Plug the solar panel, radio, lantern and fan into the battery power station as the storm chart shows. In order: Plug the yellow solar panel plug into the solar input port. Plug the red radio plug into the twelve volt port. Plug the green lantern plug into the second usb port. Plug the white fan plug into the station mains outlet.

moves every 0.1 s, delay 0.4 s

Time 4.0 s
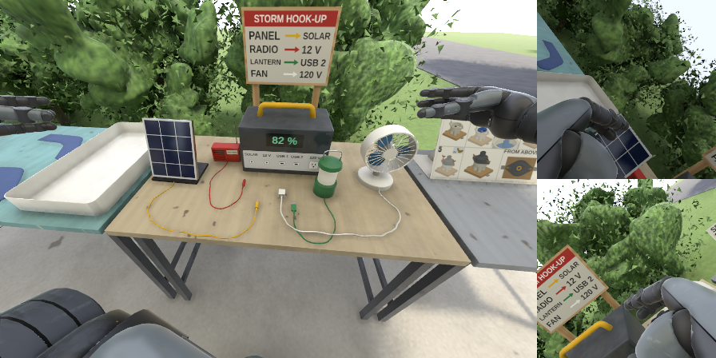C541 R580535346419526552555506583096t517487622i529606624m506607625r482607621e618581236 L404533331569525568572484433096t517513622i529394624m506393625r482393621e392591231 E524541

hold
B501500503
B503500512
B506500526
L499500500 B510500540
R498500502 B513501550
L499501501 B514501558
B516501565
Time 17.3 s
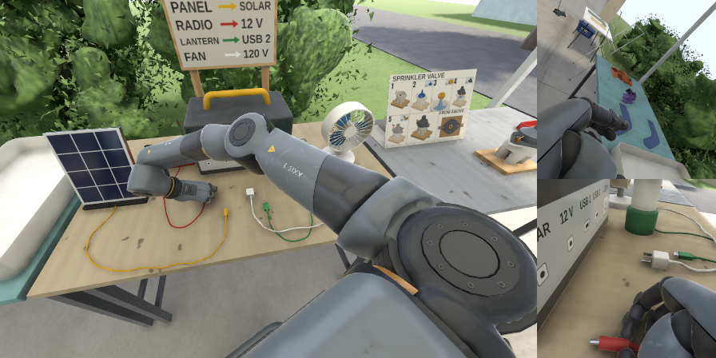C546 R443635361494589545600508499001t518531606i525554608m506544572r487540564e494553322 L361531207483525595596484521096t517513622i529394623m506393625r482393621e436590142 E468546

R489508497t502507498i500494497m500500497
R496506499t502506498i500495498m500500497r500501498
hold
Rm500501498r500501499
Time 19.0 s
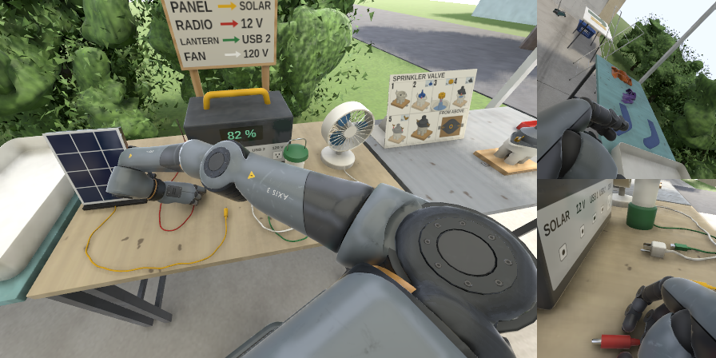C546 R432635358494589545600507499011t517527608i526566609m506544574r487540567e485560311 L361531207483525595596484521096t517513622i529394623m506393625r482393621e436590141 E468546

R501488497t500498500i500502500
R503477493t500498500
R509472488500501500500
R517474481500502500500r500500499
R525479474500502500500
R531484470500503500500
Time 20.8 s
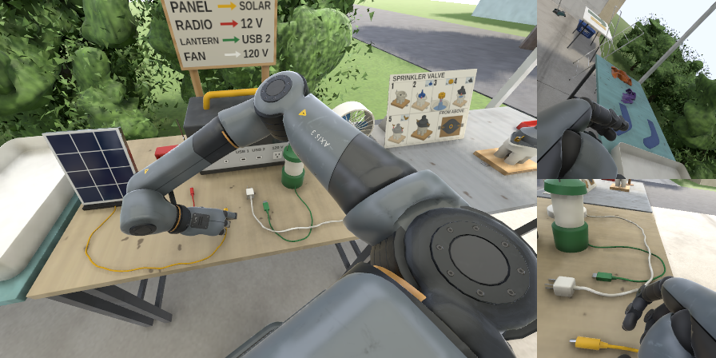C546 R463624326497589546599508491013t517525607i526567609m506544575r487540566e507539330 L361531207483525595596484521096t517513622i529394623m506393625r482393621e436590141 E468546

R505516519
R504515516
R503513510
R502511505
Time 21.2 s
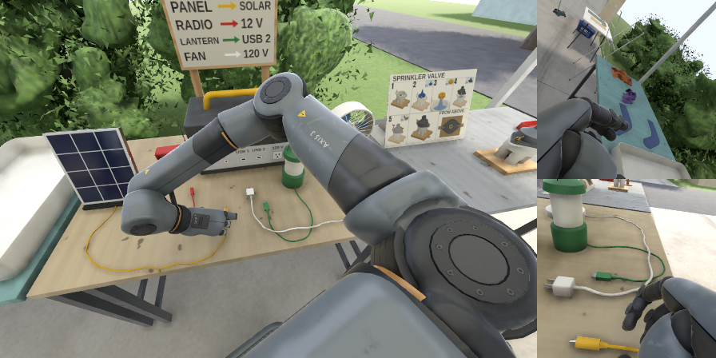C546 R464625328498589546599507491013t517525607i526567609m506544575r487540566e508540331 L362531207483525595596484521096t517513622i529394623m506393625r482393621e436590142 E468546

R501511503
R500510502
R499506501
R500504500
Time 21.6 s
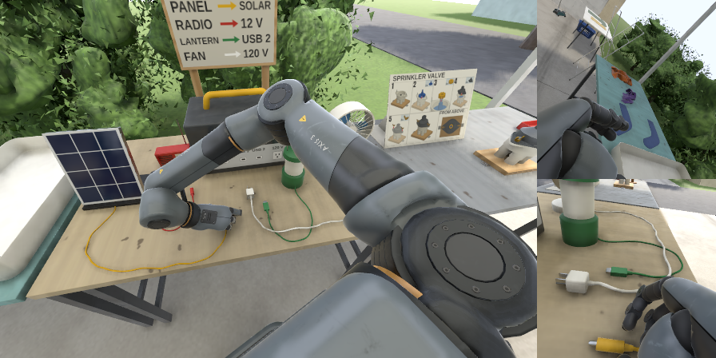C546 R465632334497589546599507491013t517525607i526567609m506544575r487540566e509543332 L361531207483525595596484521096t517513622i529394623m506393625r482393621e436590141 E468546

hold
Rt499499501
Rt499502501i500498500
Rt499504501i499496500
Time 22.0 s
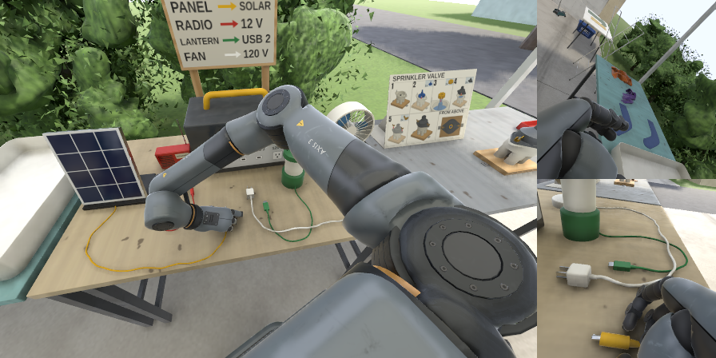C546 R465635335497589546599507491013t518526607i526567609m506544575r487540566e509545332 L361531207483525595596484521096t517513622i529394623m506393625r482393621e436590142 E468546

hold
Ri499496501
Ri500496501
Rt499503501i500495500
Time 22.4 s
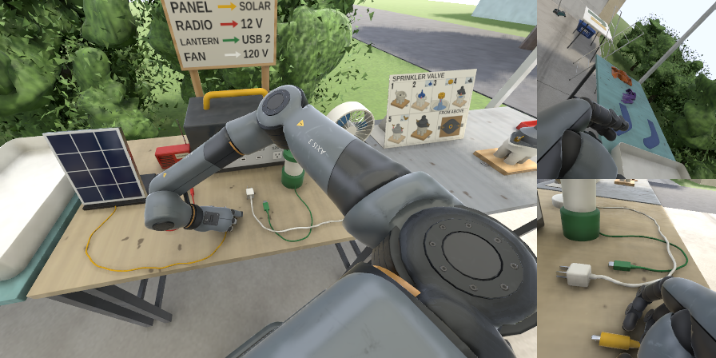C546 R465635336497589546599508492012t518526607i526566608m506544575r487540566e509545332 L361531207483525595596484521096t517513622i529394623m506393625r482393621e436590142 E468546

Ri500495500
Rt499503501i500495500
Ri500495500
Rt499503501i500497500
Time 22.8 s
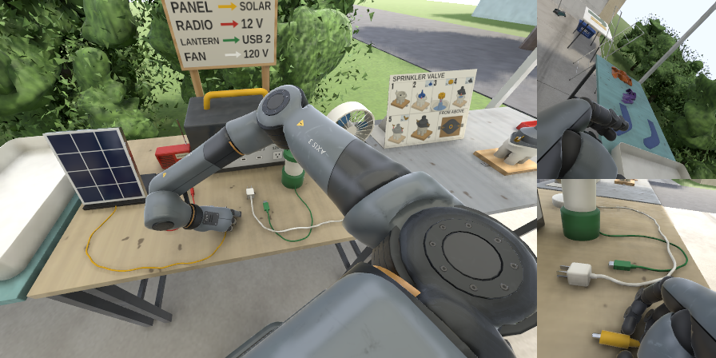C546 R465635336497589546599508491007t518529607i525561609m506544575r487540566e509545332 L361531207483525595596484521096t517513622i529394623m506393625r482393621e436590142 E468546

Rt499502499i500497498
Rt500509497i499490494m500500497r500500498
Rt501516493i499485490r500500497
Rt501517493i499484490m500500497r500500497
